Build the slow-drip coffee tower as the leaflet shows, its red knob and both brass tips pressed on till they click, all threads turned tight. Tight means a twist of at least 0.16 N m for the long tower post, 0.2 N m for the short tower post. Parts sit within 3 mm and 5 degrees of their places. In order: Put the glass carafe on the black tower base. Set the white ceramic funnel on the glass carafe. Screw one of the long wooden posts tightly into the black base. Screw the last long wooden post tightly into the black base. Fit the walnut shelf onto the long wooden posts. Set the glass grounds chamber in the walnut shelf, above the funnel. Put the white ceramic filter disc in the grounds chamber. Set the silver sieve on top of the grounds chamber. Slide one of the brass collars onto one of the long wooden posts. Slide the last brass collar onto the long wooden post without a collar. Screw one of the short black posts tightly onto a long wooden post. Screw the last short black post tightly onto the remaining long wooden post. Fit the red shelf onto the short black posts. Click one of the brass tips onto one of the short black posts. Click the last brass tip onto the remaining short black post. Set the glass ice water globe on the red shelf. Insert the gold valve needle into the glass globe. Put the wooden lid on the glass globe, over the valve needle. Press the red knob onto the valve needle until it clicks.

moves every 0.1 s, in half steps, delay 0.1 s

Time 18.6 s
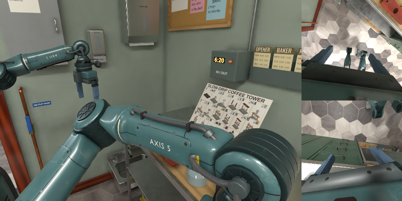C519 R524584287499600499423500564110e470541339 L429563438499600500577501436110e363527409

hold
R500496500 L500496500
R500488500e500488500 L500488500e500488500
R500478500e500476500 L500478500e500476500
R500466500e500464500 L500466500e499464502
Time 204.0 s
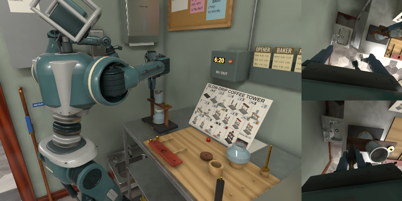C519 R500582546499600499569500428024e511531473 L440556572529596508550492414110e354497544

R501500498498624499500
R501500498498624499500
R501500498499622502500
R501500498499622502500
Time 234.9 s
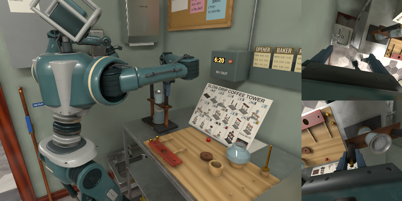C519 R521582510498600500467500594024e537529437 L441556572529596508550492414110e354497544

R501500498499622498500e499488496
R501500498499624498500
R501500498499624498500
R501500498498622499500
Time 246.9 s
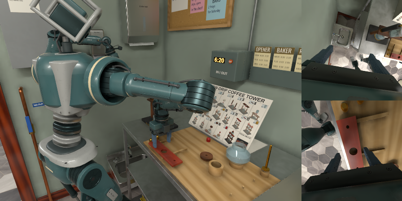C519 R510624442500600502586499550071e532540375 L440556572529596508550492414110e354497544

hold
R503516503498500501500
R505532503
R504536501498502501500
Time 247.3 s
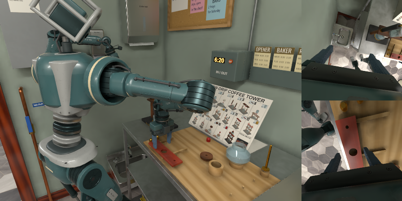C519 R510626442500600501586500550071e533540377 L440556572529596508550492414110e354497544

R502532501498502499500
R500528500
R501522502
R500514500
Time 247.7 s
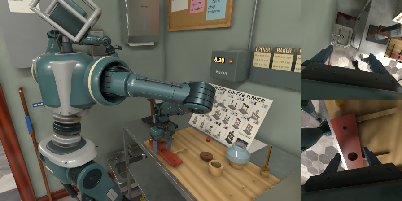C519 R511632442500600500587500550071e535542381 L440556572529596508550492414110e354497544

R500508500
hold
hold
R500500500500500500475
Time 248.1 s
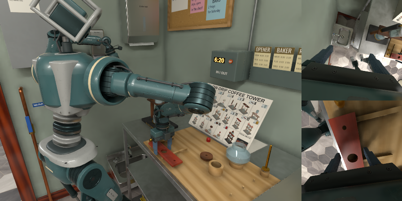C519 R511634442500600500587500550071e535543381 L440556572529596508550492414110e354497544

hold
hold
hold
hold
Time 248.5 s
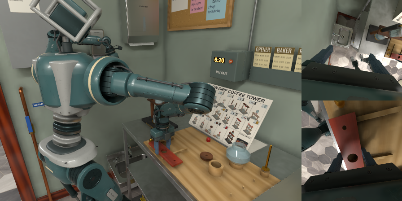C519 R511634442500600500587500550057e535543381 L440556572529596508550492414110e354497544

hold
R500474500
R499446502
R501412513
R500390523
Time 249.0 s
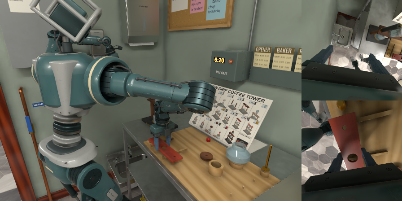C519 R511629443500600500587500550057e534541379 L441556572529596508550492414110e354497544

R499380537
R499380551e517474538 Le500502500
R499384566e526470567
R498390578e528462582
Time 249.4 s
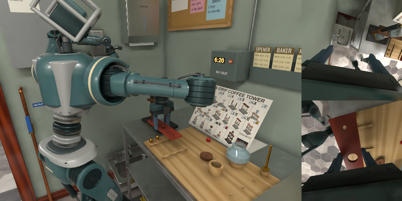C519 R511601452500600500587500549057e535537380 L441556572529596508550492414110e354497544

R495402588
R498408595500498500500
R498416601
R497422607
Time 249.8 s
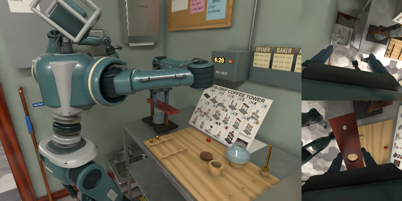C519 R510581471500600499586501550057e540529400 L441556572529596508550492414110e354497544

R496428611500500500500
R496436615e483460611
R497442619e473460611
R497450621e462464612
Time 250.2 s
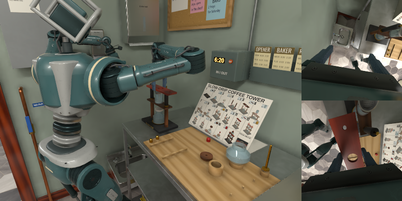C519 R509566495499600499586501550057e539520423 L441556572529596508550492414110e354497544

R496460625
R498470626501498498500
R499486612
R499506589
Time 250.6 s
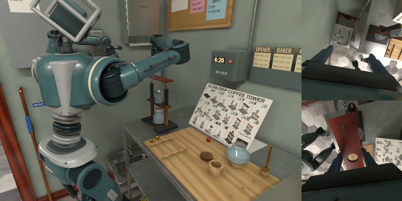C519 R508558521499600498586502551057e529514447 L440556572529596508550492414110e354497544

R502524554
R504534524
R505530505
R502520501
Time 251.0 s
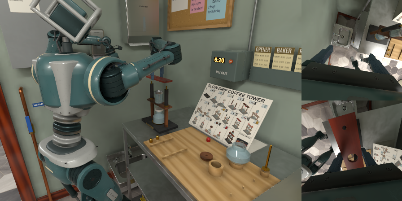C519 R508562531500600499586501551057e522516458 L440556572529596508550492414110e354497544

hold
R501504498
hold
hold
